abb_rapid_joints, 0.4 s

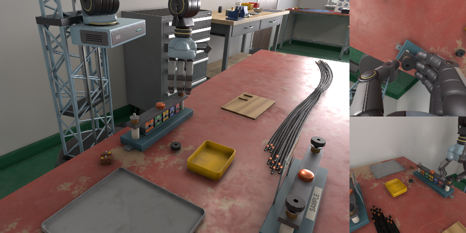R joints 26 29 2 126 -8 24 59, 530 -226 122, 1 -5 -100, 25 -97 5, 42, tips 0 -34 176, 30 31 178, 0 31 178, -30 31 178. Torso joints 491. Camera 812 -1107 477, -29 84 -47, 94 34 3
MoveAbsJ [25.8,28.9,1.7,126.0,-8.3,23.6,58.5], vmax, fine, tool0;
g_MoveTo 42.1;
Set_thumb [0.0,-33.9,176.0];
Set_index [30.3,31.2,178.2];
Set_middle [0.0,31.5,178.2];
Set_ring [-30.3,31.5,178.1];
Set_torso [491.2];

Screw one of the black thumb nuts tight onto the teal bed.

MoveAbsJ [40.1,29.7,17.1,126.5,-21.3,23.9,21.3], vmax, fine, tool0;
g_MoveTo 42.3;
Set_thumb [0.0,-33.7,175.8];
Set_index [30.3,30.8,178.2];
Set_middle [0.0,31.2,178.2];
Set_ring [-30.3,31.3,178.2];
